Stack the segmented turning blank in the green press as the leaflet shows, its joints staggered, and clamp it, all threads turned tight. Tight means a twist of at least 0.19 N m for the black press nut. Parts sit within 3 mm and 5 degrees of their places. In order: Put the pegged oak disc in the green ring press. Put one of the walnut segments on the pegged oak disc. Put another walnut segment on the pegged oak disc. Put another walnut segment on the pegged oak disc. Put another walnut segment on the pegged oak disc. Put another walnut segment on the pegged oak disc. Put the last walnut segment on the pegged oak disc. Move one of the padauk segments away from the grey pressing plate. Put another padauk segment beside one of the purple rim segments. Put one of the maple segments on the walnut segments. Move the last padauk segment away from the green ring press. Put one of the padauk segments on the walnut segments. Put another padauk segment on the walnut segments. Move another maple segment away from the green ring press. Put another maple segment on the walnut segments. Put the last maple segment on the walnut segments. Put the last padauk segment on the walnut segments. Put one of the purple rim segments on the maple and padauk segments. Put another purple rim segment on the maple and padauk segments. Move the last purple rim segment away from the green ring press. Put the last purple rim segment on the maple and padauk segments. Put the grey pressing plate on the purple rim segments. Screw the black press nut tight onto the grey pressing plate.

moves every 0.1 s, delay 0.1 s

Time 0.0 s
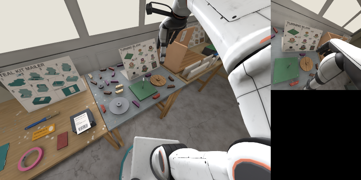C549 R538565377500600500509500600136t521485675i530648677m506649678r482650673l460647646e543531244

hold
R501500499 B501500504
B503501513
R500499500 B505503525
B507505537
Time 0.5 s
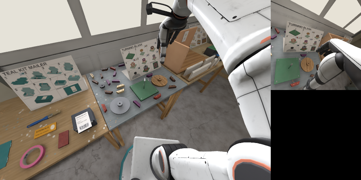C549 R538564377500600500509500600136t521485675i530648677m506649678r482650673l460647646e543531244

B509506548
B511507558
B513509566
B514510571
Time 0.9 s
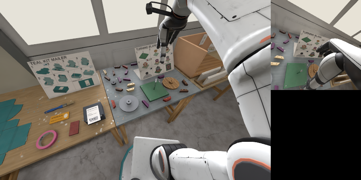C549 R538564377500600500509500600136t521485675i530648677m506649678r482650673l460647646e543531244

B514510576
B514510578
B514509576
B513509570
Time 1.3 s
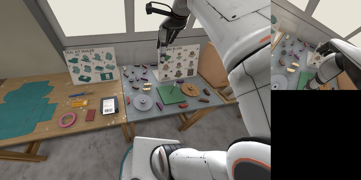C549 R538564377501600500509500600136t521485675i530648677m506649678r482650673l460647646e543531244

B513508566
B511508559
B509506550
B507504537
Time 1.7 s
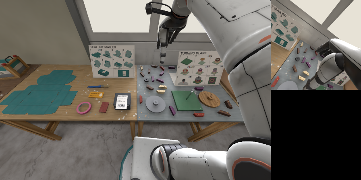C549 R538565377501600500509500600136t521485675i530648677m506649678r482650673l460647646e544531244

B505503526
B503502512
hold
hold
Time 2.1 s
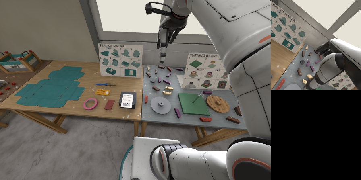C549 R538564377501600500509500600136t521485675i530648677m506649678r482650673l460647646e543531244

R501500499
hold
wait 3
Ri501500500m501500500r500482502l500495503
Ri503500500m502500500r500445491l503462510
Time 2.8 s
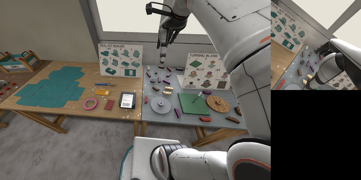C549 R538565377501600500509500600136t521485675i530648677m506649678r482649673l460647646e543531244

Ri503500500m503500500r502415453l509421491
Rr504433430l510419449
Rr502473441l505455435
Rr501496474l500493457
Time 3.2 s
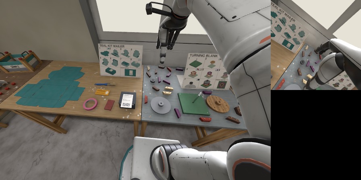C549 R538565377501600500509500600136t521484675i533648677m509649678r485557613l470555615e543531244

hold
Rt500501500i501497501m500499500r500500494l501501493
R510505497500503500500t500506501i501490501m500493500
R524512494500508500500t500511501i500486501m500488500
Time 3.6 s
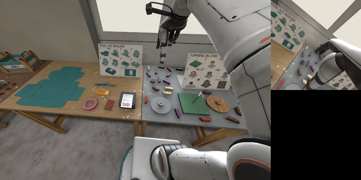C549 R538565376501600500509500600136t522485675i534646678m509648678r485557596l469556586e543531243

R536517491500513500500t500515501i500489500m500488500
R544521490500516500500t500513500i500490499m500488500
R547524489500516500500t500512500i500489500m500488500
R547524489500516499500t500513500i500488500m500488500
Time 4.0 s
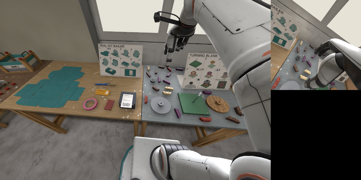C549 R554573373500600500529500596106t522503677i534629678m509632678r485557594l470555585e541532238

R546523489500517499500t500513500i500487500m500488500
R548524489500517499500t500511500i500489500m500488500
R547524490500517499500t500510500i500488500m500488500
R548524489499517498500t500509500i500495500m500488500
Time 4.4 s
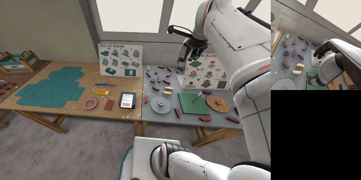C549 R574583368499600500551500586074t522518677i534613678m509616678r485557594l470555585e538532237

R547523489499517498500t500508500i500495500m500495500
R547524489500517498500t500502500i500497500m500496500
R547523489500517498500t500502500
R546523489500517498500t500502500i500498500m500497500r500500499
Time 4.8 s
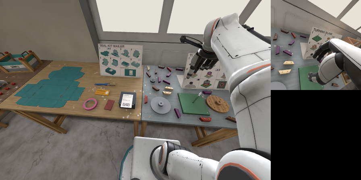C549 R594594363499600500571501571059t522526677i534606678m509607678r485557594l470555585e536532241

R547524489499517498500t499500500i500499500m500499500r501500500
R546524490499516499500t500501500i500501500
R547523490500517499500i500501500
R547523489500517498500t500501500
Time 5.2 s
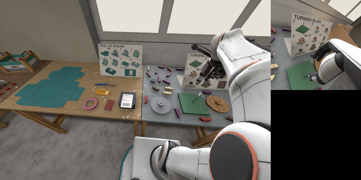C549 R614604359498600500586501551057t521527677i534605678m509605678r486557594l470555584e538531249

R547523489500516498500i500499500r499500500
R548524489500517498500
R548524489499517498500
R546523490499517498500
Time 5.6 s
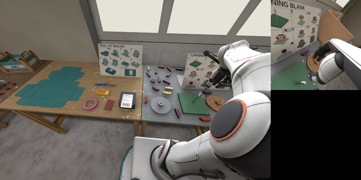C549 R635615354498600501596501528056t521528677i534605678m509605678r486557594l470555584e545530259

R546524490500517498500
R545526489500516498500
R542530490500515498500
R539534491500514498500
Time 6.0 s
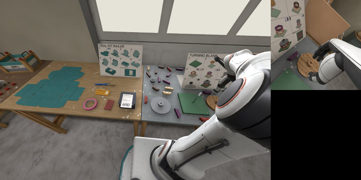C549 R654626349499600500600501504056t521528677i534605678m509605678r486557594l470555584e556532270

R529533493499510498500
R517528496499506498500
R506517499500503498500
R501506500
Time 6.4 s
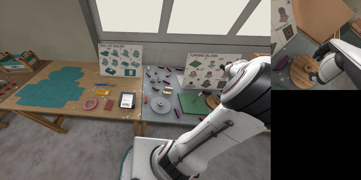C549 R664639347499600500600501491056t521528677i534605678m509605678r486557594l470555584e563535277

hold
hold
hold
hold
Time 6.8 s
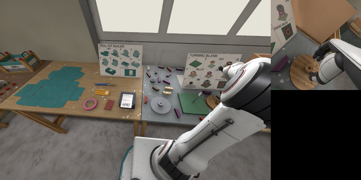C549 R665640347500600500600500491056t521528677i534605678m509605678r486557594l470555584e563535277

hold
R499499500
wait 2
R495505501
R491511503500499500500
R493514502
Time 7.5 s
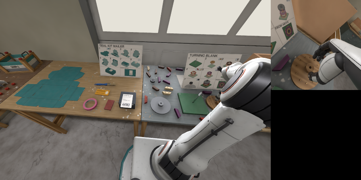C549 R663642348500600500600500492056t521528677i534605678m509605678r486557594l470555584e563535277

R498514500
R500513499
R500509500
R500504500
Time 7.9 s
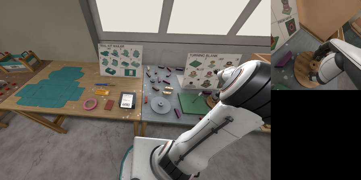C549 R662648348500600500600500492056t521528677i534605678m509605678r486557594l470555584e565536279

hold
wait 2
Rt500506500i500494500m500494500
Rt500511500i500489500m500489500
Rt500512500i500488500m500488500
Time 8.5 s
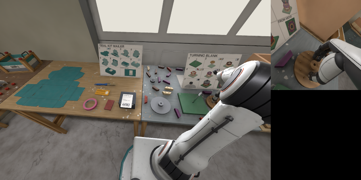C549 R662648348500600500600500492049t522531677i534601678m509601678r486557594l470555584e565536279

Rt500510500i500494500m500494500
Rt500503500m500495500
Rt500503499i500497499m500497499r500500499
Rt501513496i499492498m500493497r500501496l500501497
Rt502522493i498488496m500489495r500500496l501501496
